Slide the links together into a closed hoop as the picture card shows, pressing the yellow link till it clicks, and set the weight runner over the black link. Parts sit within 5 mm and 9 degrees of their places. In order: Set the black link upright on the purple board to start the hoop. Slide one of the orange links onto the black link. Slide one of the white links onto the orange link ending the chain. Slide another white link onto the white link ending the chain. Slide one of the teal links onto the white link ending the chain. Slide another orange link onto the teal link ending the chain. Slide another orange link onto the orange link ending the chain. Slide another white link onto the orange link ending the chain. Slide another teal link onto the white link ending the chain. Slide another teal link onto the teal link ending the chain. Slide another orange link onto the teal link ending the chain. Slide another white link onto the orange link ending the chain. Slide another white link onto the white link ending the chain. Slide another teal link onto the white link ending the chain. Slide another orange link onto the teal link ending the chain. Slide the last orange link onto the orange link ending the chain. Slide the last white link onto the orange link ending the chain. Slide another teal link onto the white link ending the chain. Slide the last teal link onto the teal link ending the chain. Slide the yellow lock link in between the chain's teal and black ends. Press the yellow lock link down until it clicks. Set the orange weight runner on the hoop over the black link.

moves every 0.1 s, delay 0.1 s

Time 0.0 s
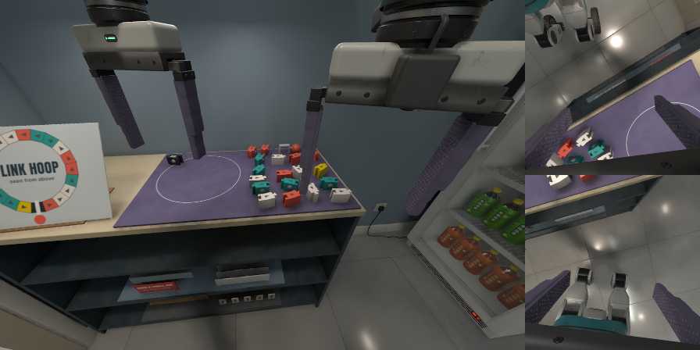C535 R533543295500600500595500470128e591488249 L456538321500600500405500530128e401484273 E517535

hold
R500497500 L500497500
R500490500e500491500 L500490500e500491500
R500483500e500482500 L500482500e500482500
R500478500e500478500 L500478500e500478500
R500477500e500479500 L500478500e501479500
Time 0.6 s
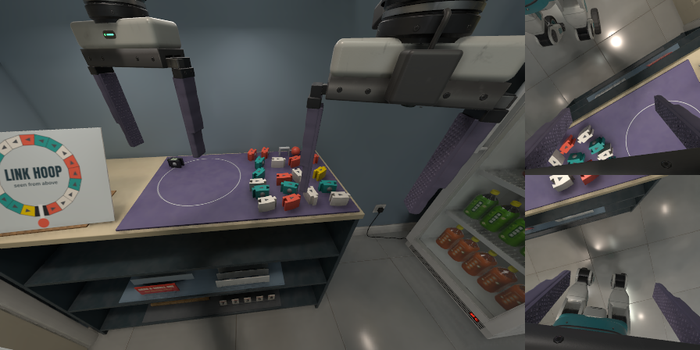C535 R533543295500600500595500470128e591488249 L456537321500600500405500530128e401484273 E517535

R500480500e500480500 L500480500e500480500
R500486500e501482500 L500486500e499482500
Le499491500
hold
L500500500
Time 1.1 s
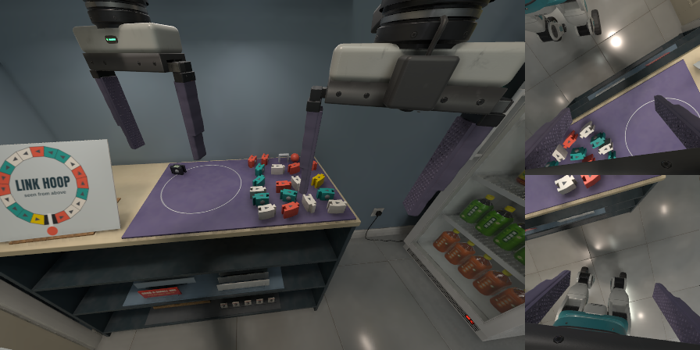C535 R533544295500600500595500470128e591488249 L456538321500600500405500530128e401484273 E517535

hold
hold
B501500499
B507500495
B518500488
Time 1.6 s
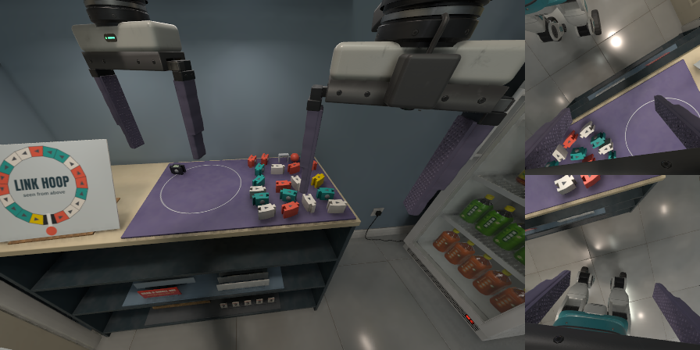C535 R533543295500600500595500470128e591488249 L456538321500600500405500530128e401484273 E517535

B530499480
B541499473
L502501502 B550499467
B556498462
L501500501 B560498459
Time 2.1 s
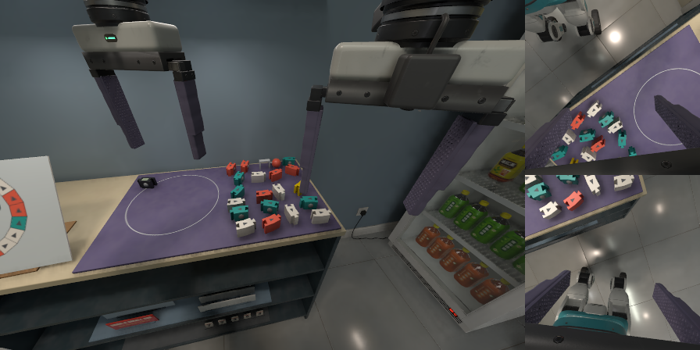C535 R533543295500600500595500470128e591488249 L457538321500600500405500530128e401484273 E517535

B562498458
R501500500 B562497458
B559497459
B554498463
B547499468
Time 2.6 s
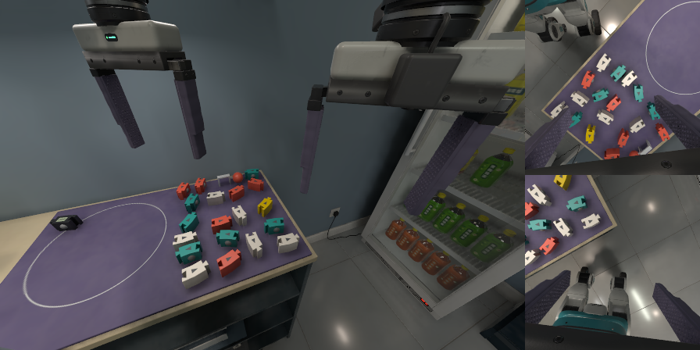C535 R533543295500600500595500470128e591488248 L457538321500600500405500530128e401484272 E517535

B538499474
B528499481
B516500489
R499499498 L499499498 B505500498
B500500511
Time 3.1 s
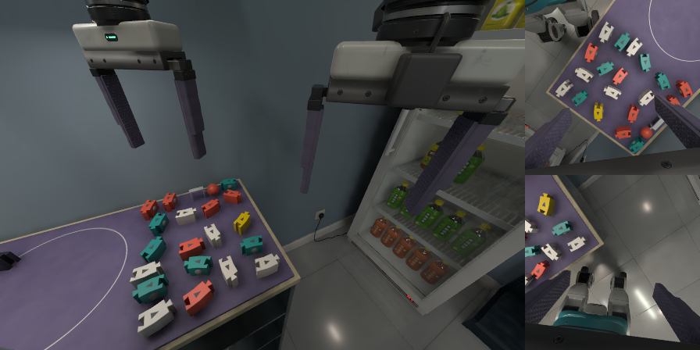C535 R533543295499600500595500470128e591488248 L457538321500600500405500530128e401484272 E517535

B499500527
R499500501 L499500501 B500500542
L498501501 B500500554
R498500500 B501500563
B501500566
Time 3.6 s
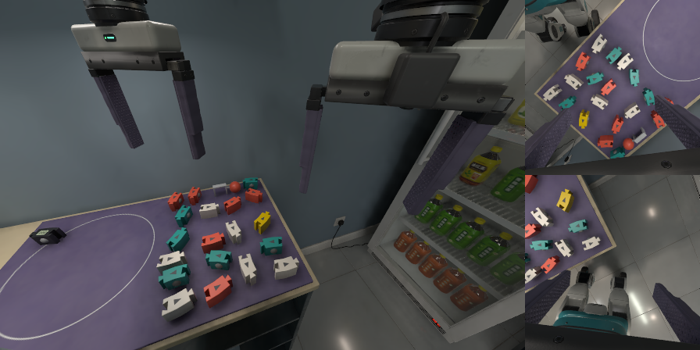C535 R533543295500600500595500470128e591488249 L456538321500600500405500530128e400484272 E517535

B500500564
B500500558
B500500548
R501500500 B500500534
B500500518
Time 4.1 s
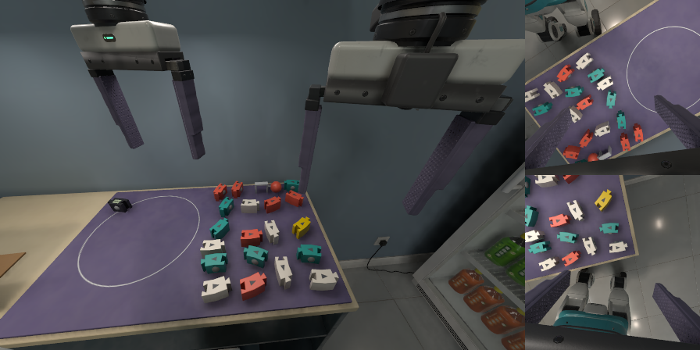C535 R533543295500600500595500470128e591488249 L456538321500600500405500530128e401484272 E517535

hold
R502500500 L502500500
hold
hold
hold
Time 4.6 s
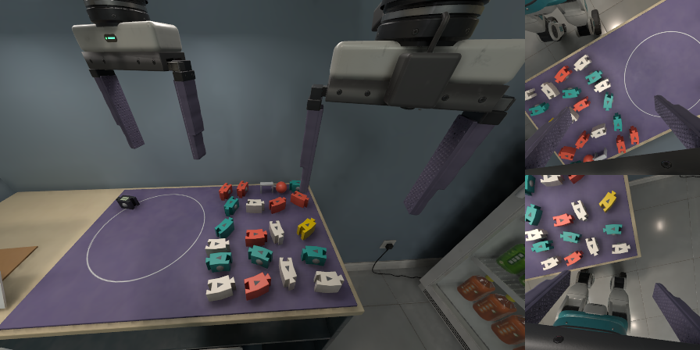C535 R533543295500600500595500470128e591488249 L457538321500600500405500530128e401484272 E517535

E502500
E519504
E548509
E577514
E593517
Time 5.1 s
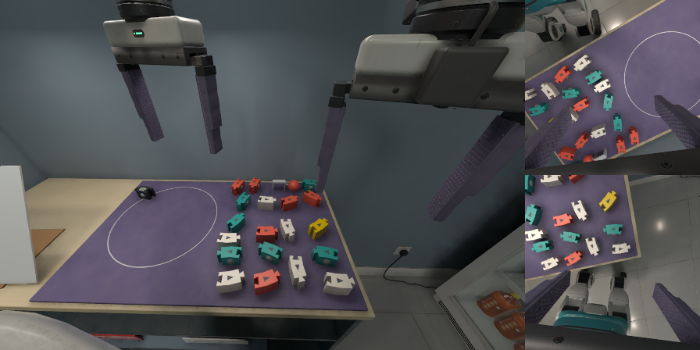C537 R544542289500600500589500455128e594488234 L473537327500600500411500545128e410483289 E527537

E588516
E563512
hold
hold
hold
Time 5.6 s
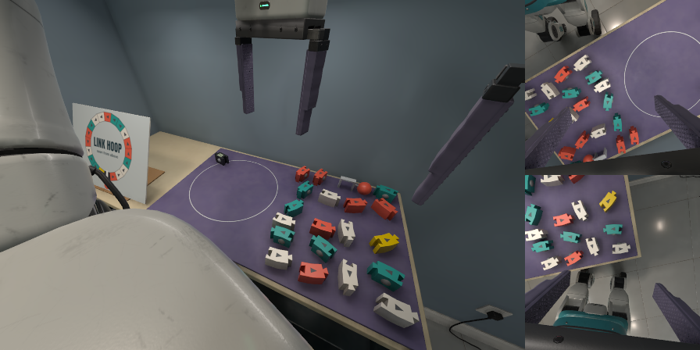C540 R562541272500600500570500429128e591486204 L506536331500600500430500571128e434482315 E546540

hold
hold
hold
L498504503500494500460
L495508508500487500460
L492513514500478500460
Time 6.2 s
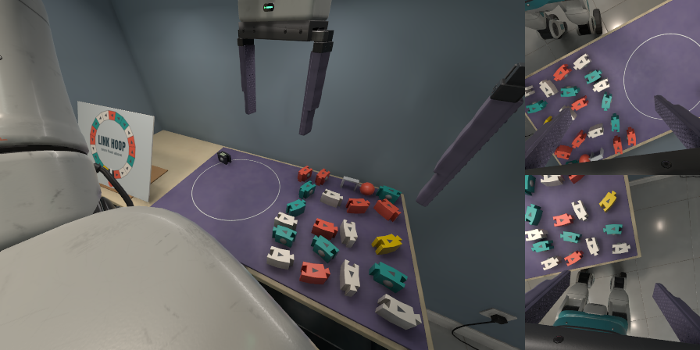C540 R562541272500600500570500428128e591486204 L506537333500600500424500564128e434482315 E546540

L489517519500469500500
L486521523500462500460
L484525525500458500460e489511506
L484528526500456500460e489513509
L484530527500455500464
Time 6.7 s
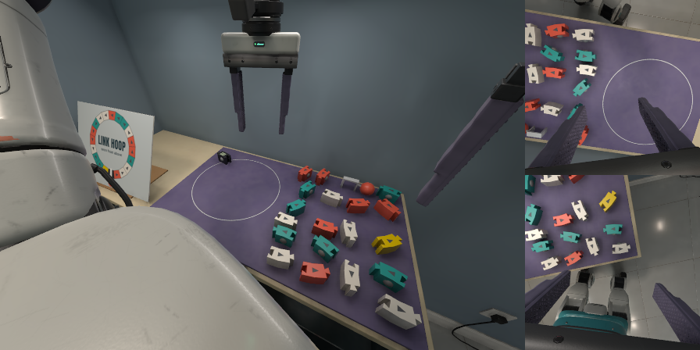C540 R562541272500600500570500428128e591486204 L498550346500600499400500496059e429487318 E546540

L484531527501455500500
L484533526501455500500
L484534526500455500500
L484534527500455500500
L484534527501455500500
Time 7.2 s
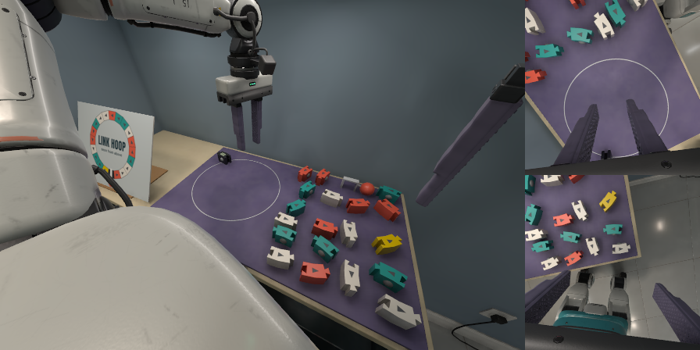C540 R562541272500600500570500428128e591486204 L489569361500600499439500421044e427490320 E546540

L484534527501455501500
L484533527500456500500
L484531527501456500500
L484529526501455500500
L484526526501455500500e514504508
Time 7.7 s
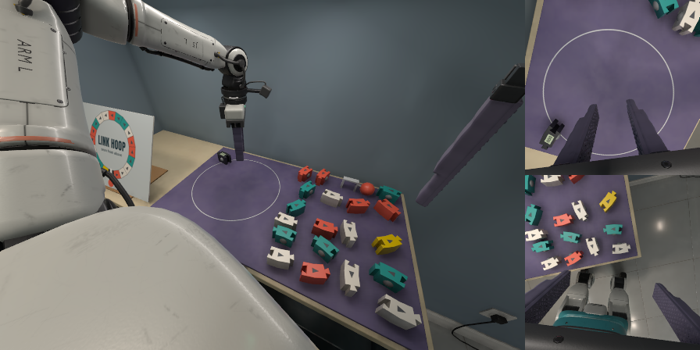C540 R562541272500600500570500428128e591486204 L480587375500600499522499402044e432493325 E546540

L484523527501455500500
L484519527501455500500
L484516527501456500500
L484512527501456500500
L484507527500455500500
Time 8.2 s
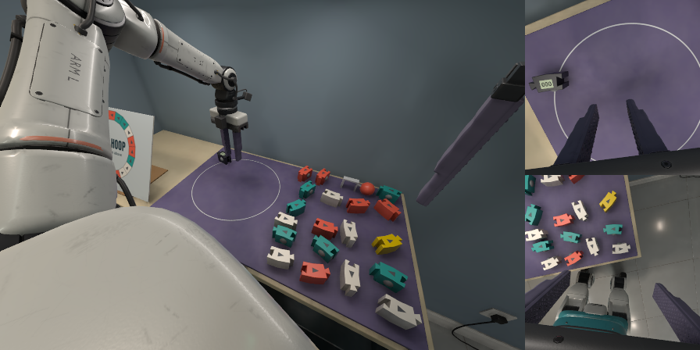C540 R562541272500600500570500428128e591486204 L471597391500600500589500454044e440497330 E546540

L484504526500455500500
L484504526501456501500
L484504527501456501500
L484504527501455500500
L484504526500456500500
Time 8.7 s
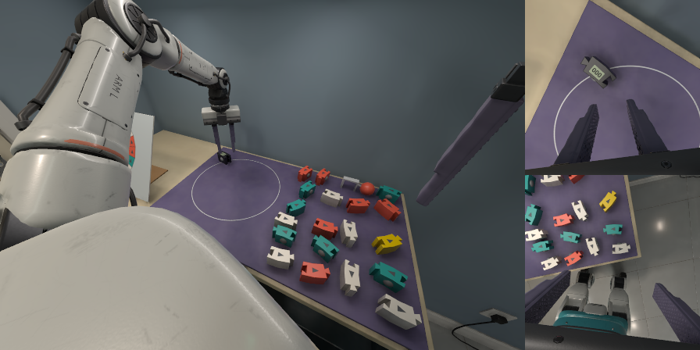C540 R562541272500600500570500428128e591486204 L462599405500600500592500539044e447506337 E546540

L486504522500463500500
L490504517501472500500
L493503512501481501500
L496503507500489501500
L499502503500495500500
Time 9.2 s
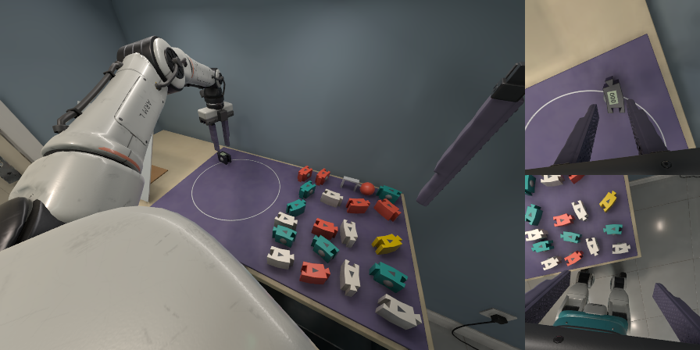C540 R562541272500600500570500428128e591486204 L457601414500600500562501578044e451517341 E546540

hold
hold
L500509501
L501519502501499500500
L501523502
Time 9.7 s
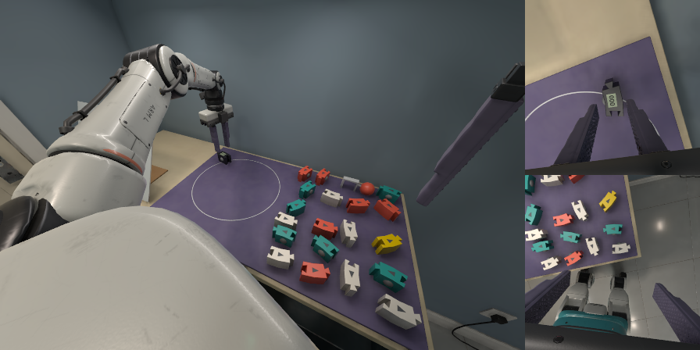C540 R562541272500600500570500428128e591486204 L457606414500600500561500579044e451519342 E546540

L500521500500500500500
L500514500
L500507500500500500477
hold
hold
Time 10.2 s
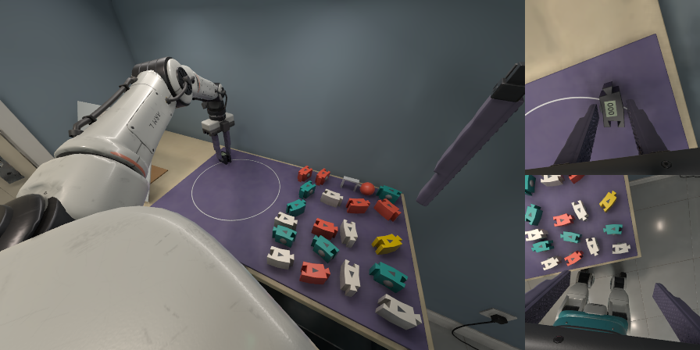C540 R562541272500600500570500428128e591486204 L457612414500600500561500579043e452523343 E546540

hold
hold
hold
L500498500
L500491500
L500483500
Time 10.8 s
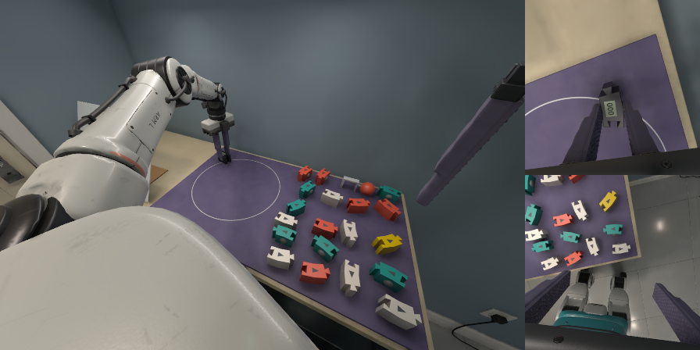C540 R562541272500600500570500428128e591486204 L457611414500600500561500579032e452522342 E546540

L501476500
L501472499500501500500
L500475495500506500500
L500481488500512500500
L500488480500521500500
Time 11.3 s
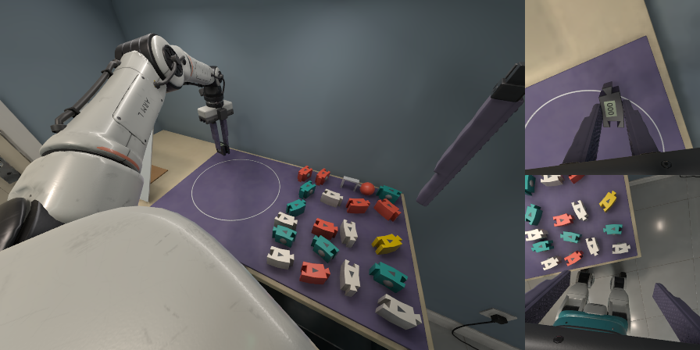C540 R562541272500600500570500428128e591486204 L457598412500600501568499573032e449511339 E546540

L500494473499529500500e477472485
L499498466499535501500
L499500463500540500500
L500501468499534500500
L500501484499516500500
